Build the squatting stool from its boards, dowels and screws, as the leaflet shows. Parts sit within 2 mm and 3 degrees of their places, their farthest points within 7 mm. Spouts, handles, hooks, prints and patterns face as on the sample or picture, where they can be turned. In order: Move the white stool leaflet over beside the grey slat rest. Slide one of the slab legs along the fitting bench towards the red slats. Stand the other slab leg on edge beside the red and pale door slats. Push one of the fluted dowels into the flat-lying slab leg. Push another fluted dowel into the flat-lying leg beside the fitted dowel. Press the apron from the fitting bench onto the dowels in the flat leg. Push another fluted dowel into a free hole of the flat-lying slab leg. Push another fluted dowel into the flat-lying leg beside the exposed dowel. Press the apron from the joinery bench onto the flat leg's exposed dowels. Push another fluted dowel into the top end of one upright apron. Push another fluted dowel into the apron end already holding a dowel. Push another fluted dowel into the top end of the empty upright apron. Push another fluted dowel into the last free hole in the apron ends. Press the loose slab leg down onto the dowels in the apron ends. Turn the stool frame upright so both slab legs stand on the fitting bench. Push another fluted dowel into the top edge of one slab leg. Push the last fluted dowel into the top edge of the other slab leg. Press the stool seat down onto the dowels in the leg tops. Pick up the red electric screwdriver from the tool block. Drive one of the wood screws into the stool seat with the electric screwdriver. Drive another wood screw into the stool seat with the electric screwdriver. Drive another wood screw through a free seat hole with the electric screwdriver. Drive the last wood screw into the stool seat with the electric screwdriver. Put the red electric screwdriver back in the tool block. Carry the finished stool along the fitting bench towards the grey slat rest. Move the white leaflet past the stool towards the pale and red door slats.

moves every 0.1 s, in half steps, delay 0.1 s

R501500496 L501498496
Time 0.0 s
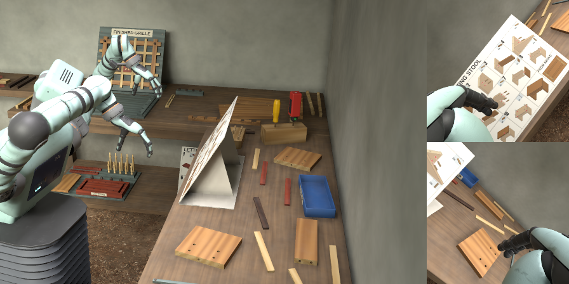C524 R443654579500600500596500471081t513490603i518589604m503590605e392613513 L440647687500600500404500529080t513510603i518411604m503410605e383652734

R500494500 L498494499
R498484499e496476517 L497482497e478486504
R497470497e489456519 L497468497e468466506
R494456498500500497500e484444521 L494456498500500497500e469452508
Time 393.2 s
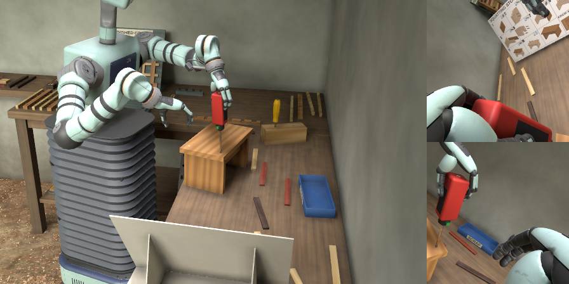C524 R474638596515593533599484500053t513507605i518572606m504572605e391648595 L509638636509600504454501589030t532483602i514437605m503444603e486622723

hold
L503526503
hold
hold
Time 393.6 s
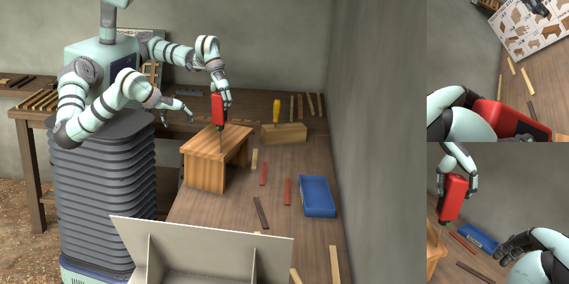C524 R474638596515593533599484499053t513507605i518572606m504572605e391648595 L509638636509600504454501589030t532483602i514437605m503444603e486622723

L504526501
hold
L503520500
L502514501
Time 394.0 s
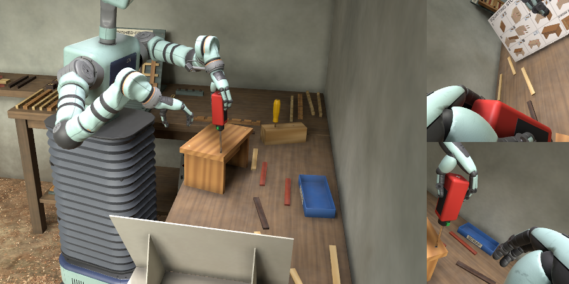C524 R474638596515593533599484500053t513507605i518572606m504572605e391648595 L509638636509600504453501588029t533483602i514437605m503444603e486622723

L503504503
L503494503
L500494503
hold
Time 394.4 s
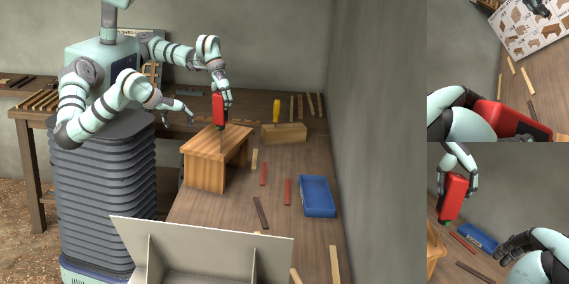C524 R475639595515593533599484499053t513507605i518572606m504572605e391648595 L510637635509600505454500589031t531483603i515437605m503443603e486621722

Lt495469490i501522494m501508497
hold
Lt501469489m500511497
Lt502469489
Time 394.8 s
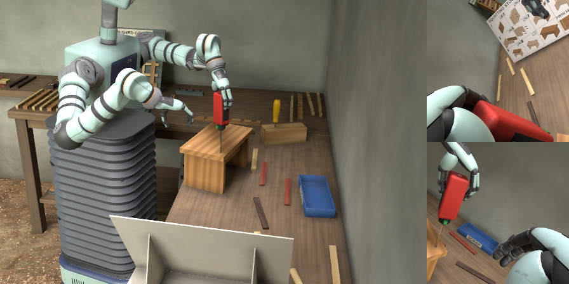C524 R474638596515593533599484499053t513507605i518572606m504572605e391648595 L509637636509599505455500589034t522484604i516436605m503439604e486621722

hold
Lt500469489m501509497
L499496504t499473492i500519495m501506498
L499484504t498478495i500516497m500504499
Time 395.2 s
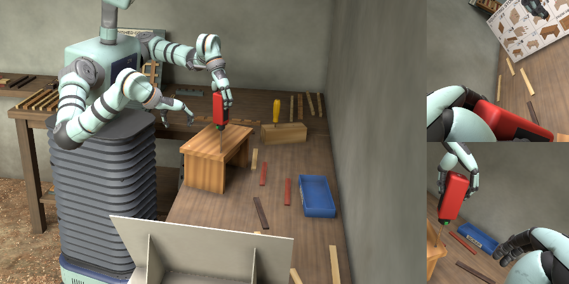C524 R474638596515593533599484499053t513507605i518572606m504572605e391648595 L509637635509599505455500589033t527484604i516436605m503441604e486621722

L498464506t496482496i501513497m500503499
L497442513t494485497i501512498
L500440534t494486498i501511498m500502499
L503462569t494487498i501510498
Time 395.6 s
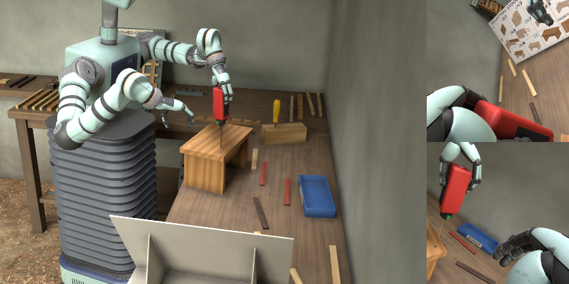C524 R475639595515593533599484499053t513507605i518572606m504572605e391648595 L510631636509599505455500589033t528484604i515436605m503440604e486617722

L508486597t495487498
L512496608t495487498i501509499
L512498608m500503499
L510498604t497487498
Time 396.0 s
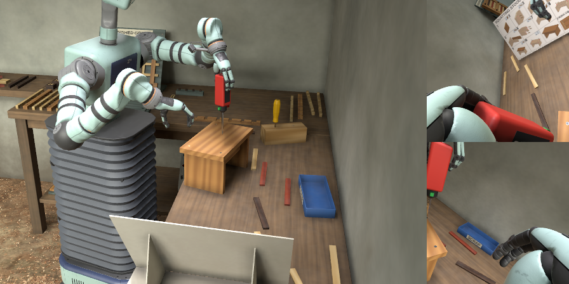C524 R475638596515593533599484499053t513507605i518572606m504572605e391648595 L511626654510599504455501589035t524485604i516436605m503439604e496623736

L508498603t497488498m500503499
L507502604
L507508604
L510512604
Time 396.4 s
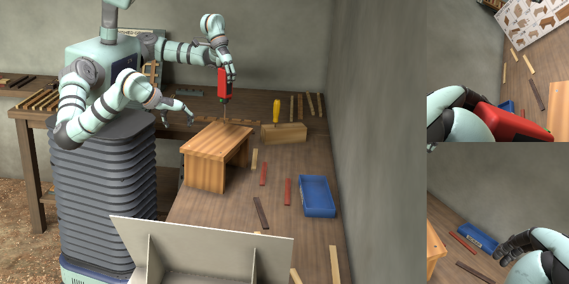C524 R474638595515593533599484500053t513507605i518572606m504572605e391648595 L513627677510599504455501589036t522486604i516436606m502439605e504627755

L511516603
L510522601e500532588
L508526600e493538587
L508530597e486538589
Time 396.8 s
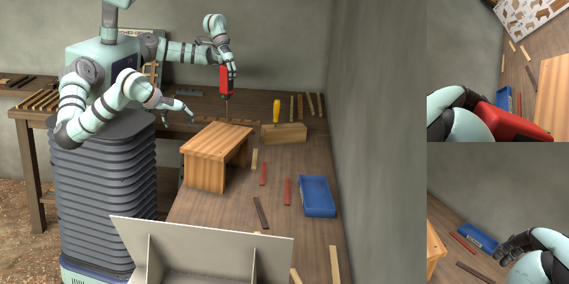C524 R475638596515593533599484500053t513507605i518572606m504572605e391648595 L516631699510599504455501589036t522486605i516436606m502439605e506633776

L508534597e476540588
L508538597e469544584
L508540594e463546582
L508542594e456548578
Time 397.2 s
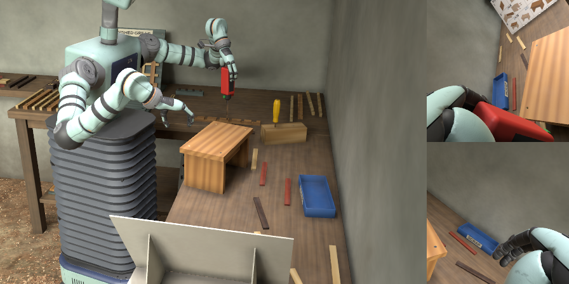C524 R475638596515593533599484500053t513507605i518572606m504572605e391648595 L518639720510599504455501589036t522486605i516436606m502439605e501642796

L508540594e450548573
L508542594e445548566
L507546586e443550554
L506552566e447552533
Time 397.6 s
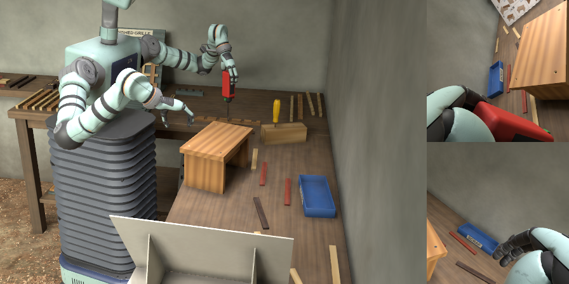C524 R475639596515593533599484500053t513507605i518572606m504572605e391648595 L520649740509599504455501589036t522486605i516436606m502439605e489653813

L503552542e457550516
L500540518
L499524504
L497510500
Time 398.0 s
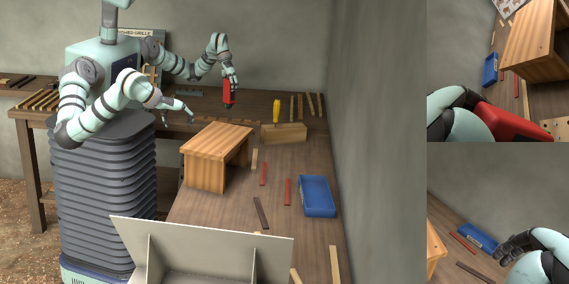C524 R475638596515593533599484500053t513507605i518572606m504572605e391648595 L521660750509599504455501589036t522486605i516436606m502439605e480664817

hold
hold
hold
hold
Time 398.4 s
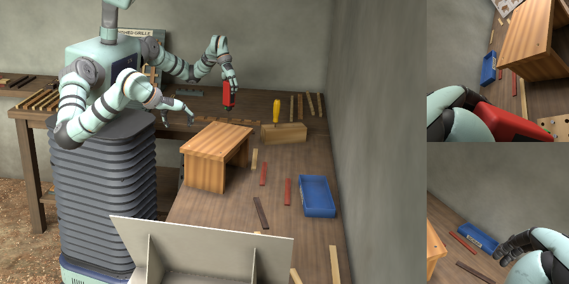C524 R475638596515593533599484500053t513507605i518572606m504572605e391648595 L521662750509599505455500589036t522486605i516436606m502439605e479665817

hold
L500496497
L498496496
hold
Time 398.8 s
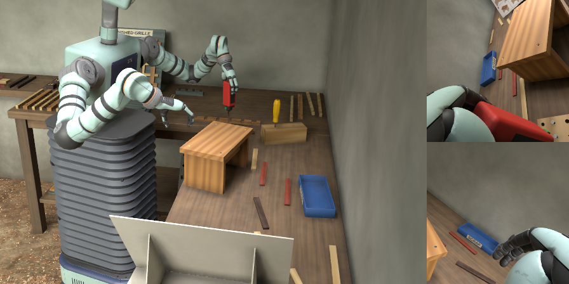C524 R475638596515593533599484499053t513507605i518572606m504572605e391648595 L521662750509599505455500589036t522486605i516436606m502439605e479665817

hold
hold
L497496503
L496500505
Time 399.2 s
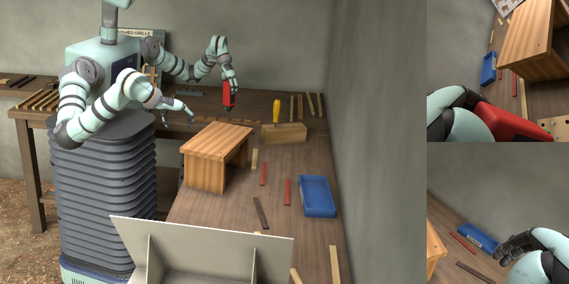C524 R475638596515593533599484499053t513507605i518572606m504572605e391648595 L521662750509599505455500589036t522486605i516436606m502439605e479665817

L496504505
L493504505
L495504503
L496504502
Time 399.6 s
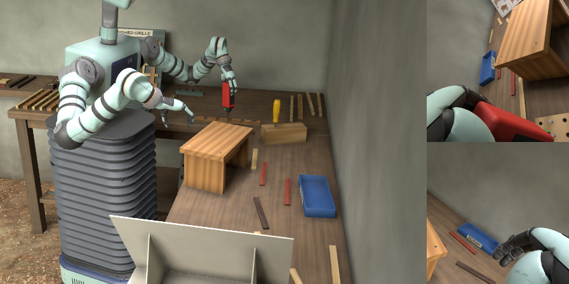C524 R475638596515593533599484499053t513507605i518572606m504572605e391648595 L520664751509599505455500589036t522486605i516436606m502439605e478666817

L499504502
L499502502
L499502502
L499504502
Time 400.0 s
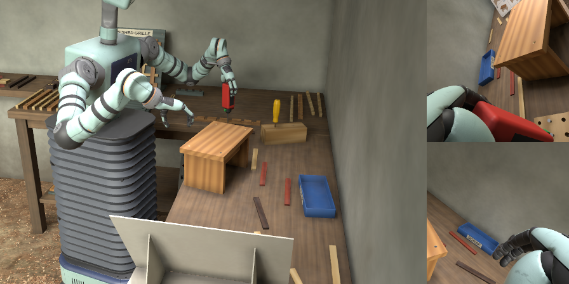C524 R474638596515593533599484499053t513507605i518572606m504572605e391648595 L520665751509599504455500589036t521486604i516436606m502439604e477667817

L499504502
L499504502
hold
hold
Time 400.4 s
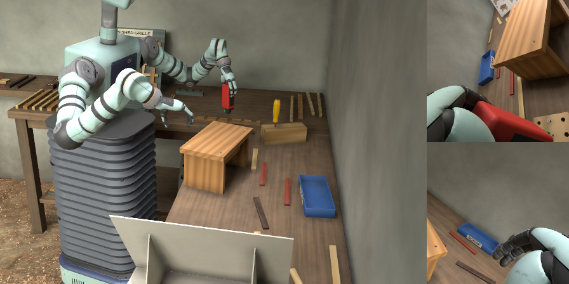C524 R474639596515593533599484499053t513507605i518572606m504572605e391648595 L520666750509599504455500589036t522486604i516436606m502439604e476668817

L499502502
hold
hold
hold
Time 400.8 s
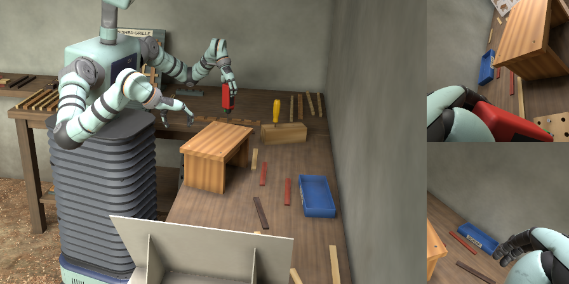C524 R474638596515593533599484499053t513507605i518572606m504572605e391648595 L520666750509599504455500589036t522486604i516436606m502439604e477668817

hold
hold
L499490502
L497478503e511488499
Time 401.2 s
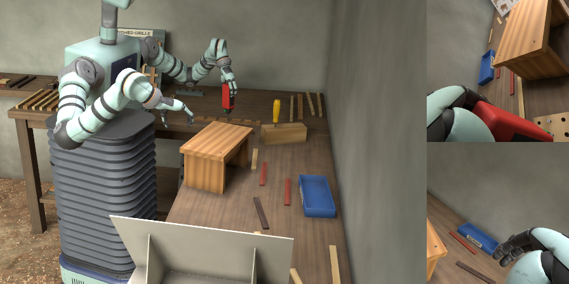C524 R474639596515593533599484499053t513507605i518572606m504572605e391648595 L520665750509599505455500589036t522486604i516436606m502439604e477668817

L499464502e517478502
L497452500e523466504
L496448502
L496446499
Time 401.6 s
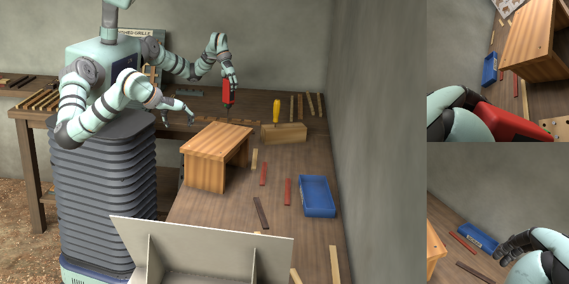C524 R475638596515593533599484499053t513507605i518572606m504572605e391648595 L521658751509599505455500589036t521486604i516436606m502439604e480662818

L491438479
L483430459e547438483
L473432439e551438465
L468438424
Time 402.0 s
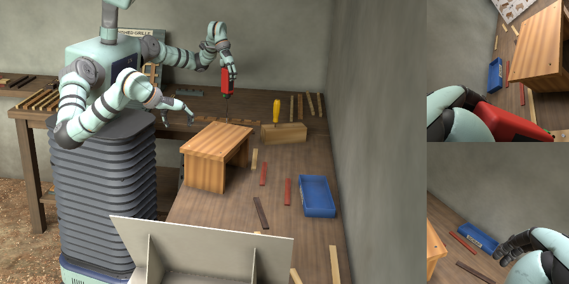C524 R475638596515593533599484499053t513507605i518572606m504572605e391648595 L518645744509599505455500589036t521486604i516436606m502438605e488650817

L466440420
L466440420e548438433
L466440420e543444426
L465442419e537444421
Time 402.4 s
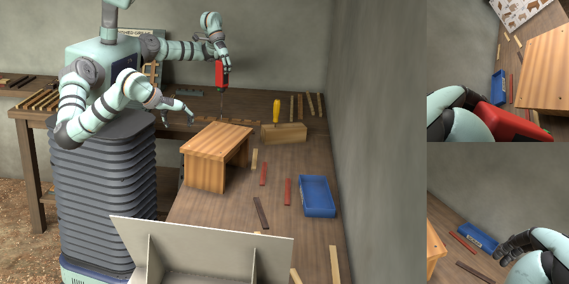C524 R475639596515593533599484499053t513507605i518572606m504572605e391648595 L511633726509599505455499589036t521486604i516436606m502438605e499634806

L463444417
L464448416
L463454415
L461460413e508462406
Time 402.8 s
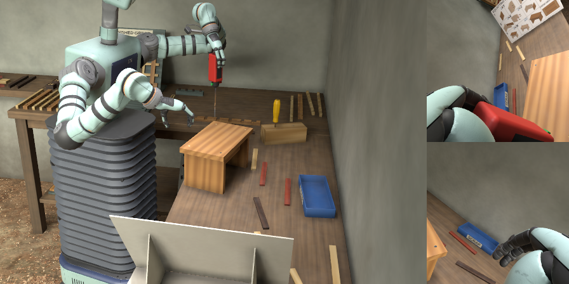C524 R475639596515593533599484499053t513507605i518572606m504572605e391648595 L504622708509599506455499589036t521486604i516436606m502438605e505620788

L461466411e502472401
L461472408
L460480406
L460486406e482488405
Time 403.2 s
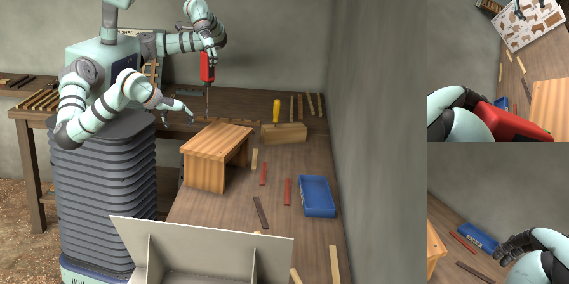C524 R475639596515593533599484499053t513507605i518572606m504572605e391648595 L496616687509599506455499589036t521486604i516436606m502438605e505610768

L461490408e476498405
L461494408
L460496406
L460498409
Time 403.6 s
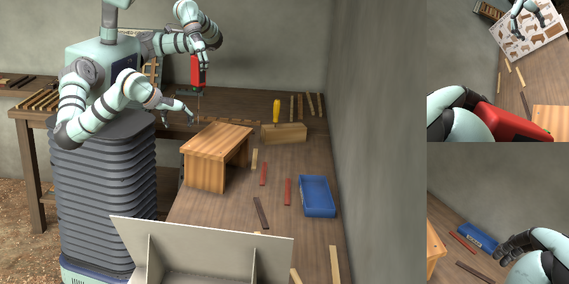C524 R475639595515593533599484499053t513507605i518572606m504572605e391648595 L488614666509599506455499589036t521486604i516436606m502438605e500606747

L465508419
L471518435e465520437
L483524464
L494524492
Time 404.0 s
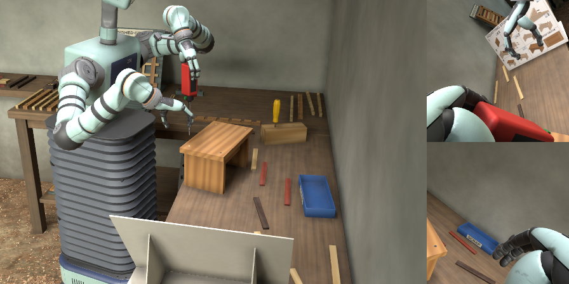C524 R474639595515593533599484499053t513507605i518572606m504572605e391648595 L481617649509599506455499589036t521486604i516436606m502438605e491606731

L497514503
hold
hold
hold
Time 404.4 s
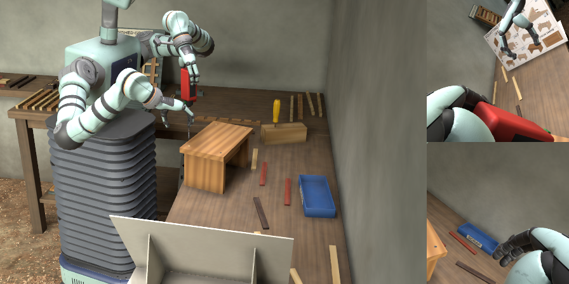C524 R475639596515593533599484500053t513507605i518572606m504572605e391648595 L481621649509599505455500589036t521486604i516436606m502438605e491609730

hold
hold
L499496507
hold
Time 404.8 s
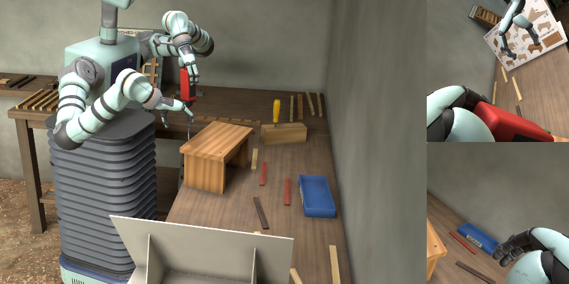C524 R474639595515593533599484499053t513507605i518572606m504572605e391648595 L481621648509599505455500589036t521486604i516436606m502438605e491609730

hold
L499494504
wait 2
L498502506
L498512506
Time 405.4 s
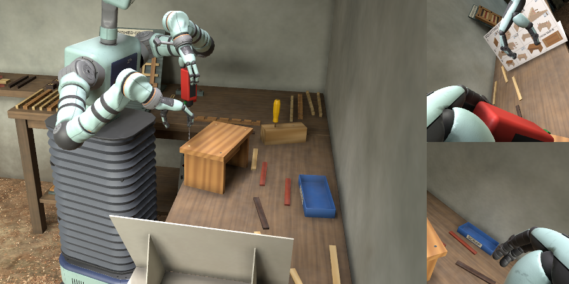C524 R474639596515593533599484499053t513507605i518572606m504572605e391648595 L482621649509599505455500589036t521486604i516436606m502438605e492609730

L498516506
L498518506
L499516504
L497512503
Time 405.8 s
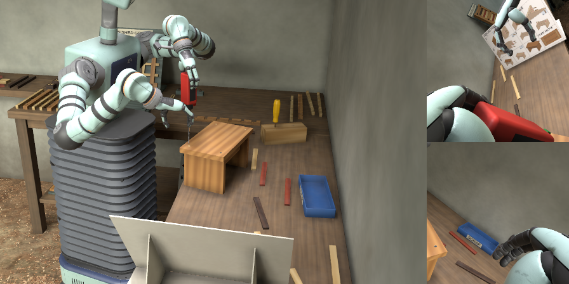C524 R475639596515593533599484499053t513507605i518572606m504572605e391648595 L481625649509599505455500589036t521486604i516436606m502438605e493612731

L497508503
L497504503
hold
hold
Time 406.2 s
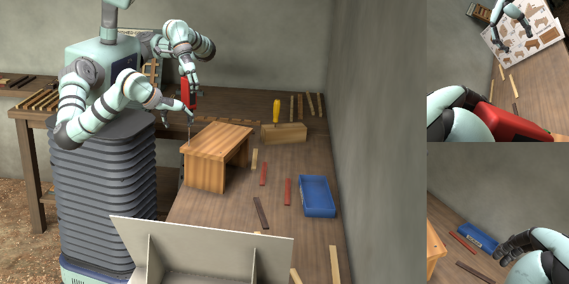C524 R474639596515593533599484499053t513507605i518572606m504572605e391648595 L481628649509599505455500589036t521486604i516436606m502438605e493614731

hold
L499502504
L499508504
L499510504
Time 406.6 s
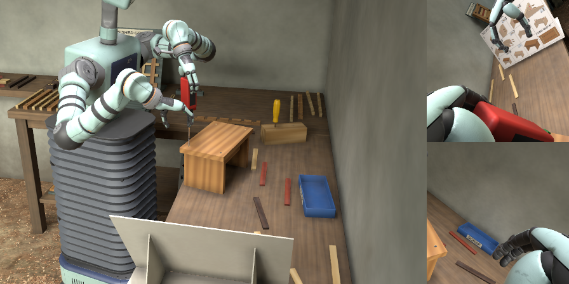C524 R474639596515593533599484499053t513507605i518572606m504572605e391648595 L481629649509599505455500589036t521486604i516436606m502438605e493615731

L499510504
L497508503
L497504503
hold
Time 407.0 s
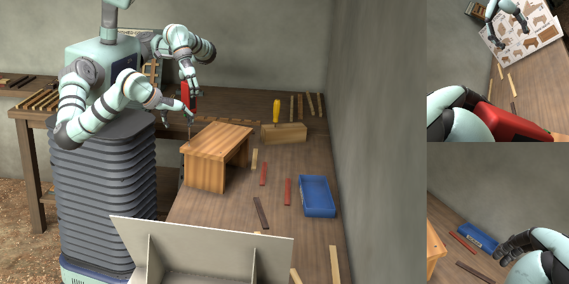C524 R475639596515593533599484499053t513507605i518572606m504572605e391648595 L481632649509599505455500589036t521486604i516436606m502438605e493617732

hold
hold
L500504503t500485497i500511498m500504499
L500506503t505474493i500517496m501508498
L499510504t506468488i500522494m501510497
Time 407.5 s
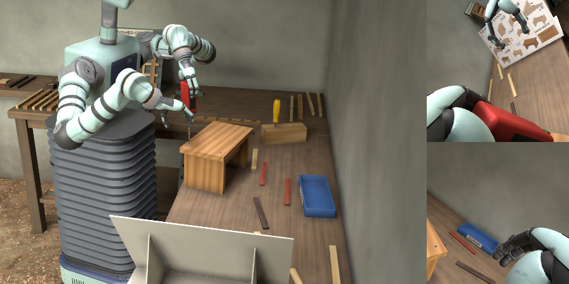C524 R474639596515593533599484499053t513507605i518572606m504572605e391648595 L481632649509599504455500589036t521486604i516436606m502439604e493617732

L500516503
L502520501i502522494
L502522501t485471491m501505499
L503524503t484471492
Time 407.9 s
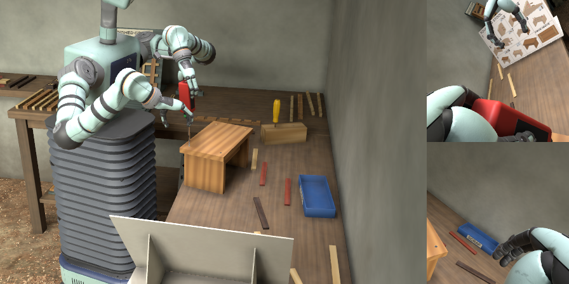C524 R474638596515593533599484500053t513507605i518572606m504572605e391648595 L481633649509599504455501589028t534482602i513438605m503444603e494618732

L504524501
L504524501
L504524501
hold
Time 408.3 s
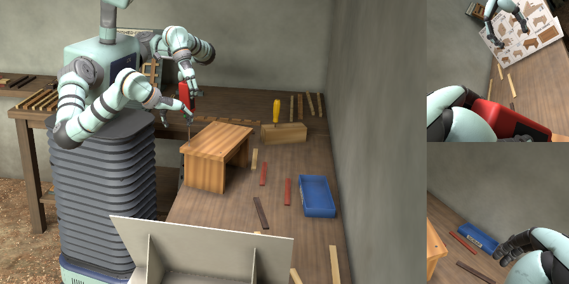C524 R474638596515593533599484499053t513507605i518572606m504572605e391648595 L481633649509600503455501589030t531483603i514437605m503443603e494618732

L503524503
L503524503
hold
L503524503
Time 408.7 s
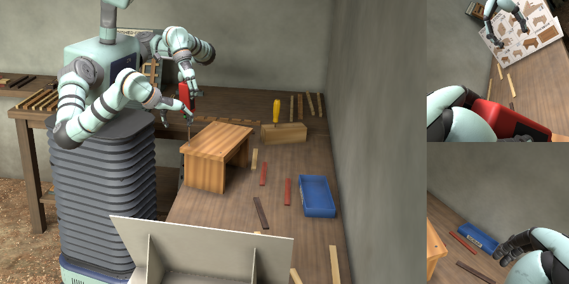C524 R474638596515593533599484499053t513507605i518572606m504572605e391648595 L481634649509600503455501589030t531483603i514437605m503443603e494619732

hold
hold
L503524503
hold
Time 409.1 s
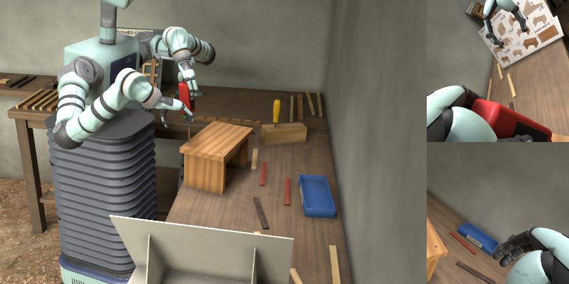C524 R474638596515593533599484499053t513507605i518572606m504572605e391648595 L481634649509600503454501589030t531483603i514437605m503443603e494619732

hold
hold
L504522501
L503522503
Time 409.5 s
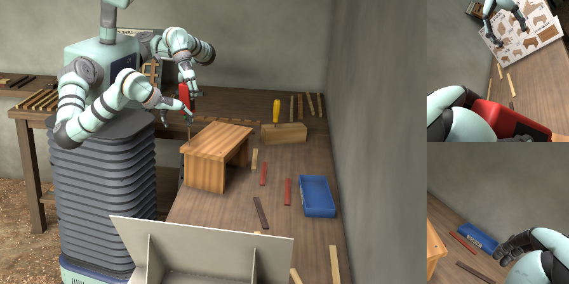C524 R474638596515593533599484499053t513507605i518572606m504572605e391648595 L481634649509600504454501589030t531483603i514437605m503443603e494619732

L502522501
L503522503
L503522503
L503522503
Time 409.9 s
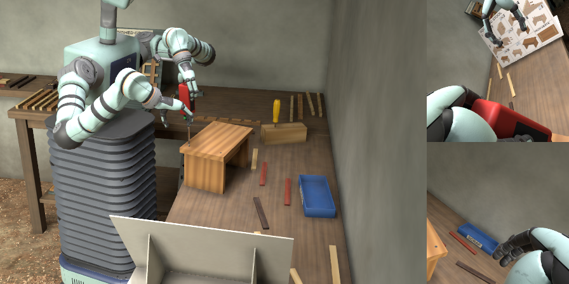C524 R474638596515593533599484499053t513507605i518572606m504572605e391648595 L481635649509600504454501589030t531483603i514437605m503443603e494619732

hold
L503522503
hold
L503522503
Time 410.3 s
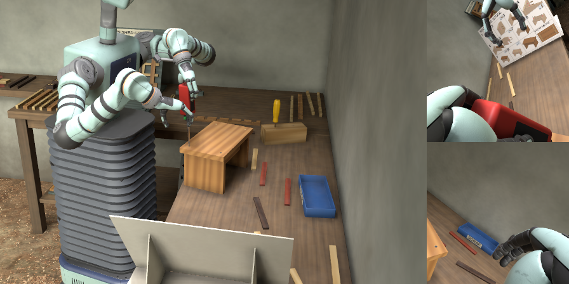C524 R474638596515593533599484499053t513507605i518572606m504572605e391648595 L481635649509600504454501589030t531483603i514437605m503443603e494619732

hold
hold
L502522501
hold
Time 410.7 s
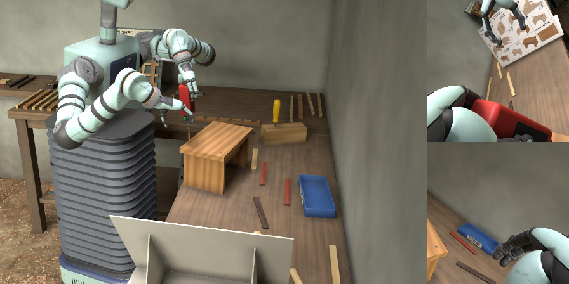C524 R474638596515593533599484499053t513507605i518572606m504572605e391648595 L481636649509600504454501589030t531483603i514437605m503443603e494620732

hold
L503522503
hold
hold
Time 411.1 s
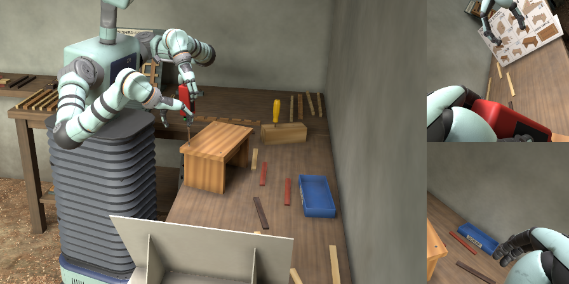C524 R474638596515593533599484499053t513507605i518572606m504572605e391648595 L481636649509600504454501589030t531483603i514437605m503443603e494620732

hold
L503520503
L503520503
hold
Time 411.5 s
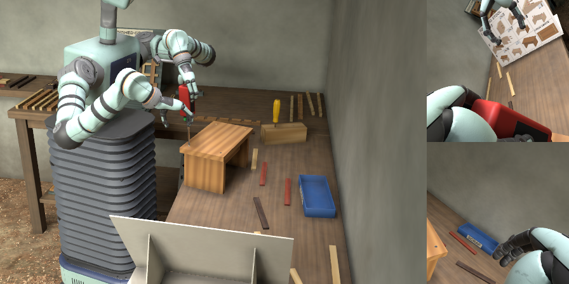C524 R474638596515593533599484499053t513507605i518572606m504572605e391648595 L481636649509600504454501589030t531483603i514438605m503443603e494620732

hold
hold
L502520501
hold
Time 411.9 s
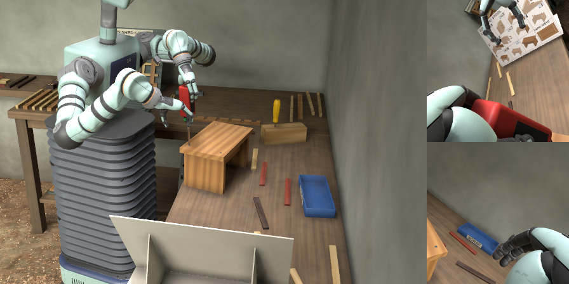C524 R474638596515593533599484499053t513507605i518572606m504572605e391648595 L481636649509600504454501589030t531483603i514438605m503443603e494620732

hold
hold
L503520503
hold
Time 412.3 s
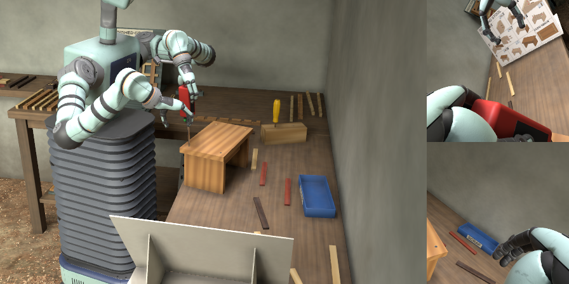C524 R474638596515593533599484499053t513507605i518572606m504572605e391648595 L481637649509600504454501589030t532483603i514438605m503443603e494620732

hold
hold
L502520504
Le500524500
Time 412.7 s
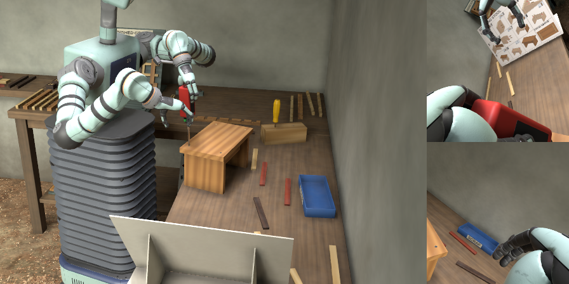C524 R474638596515593533599484499053t513507605i518572606m504572605e391648595 L481637649509600504454501589030t532483603i514438605m503443603e494620732

L502520501
hold
hold
L503520503
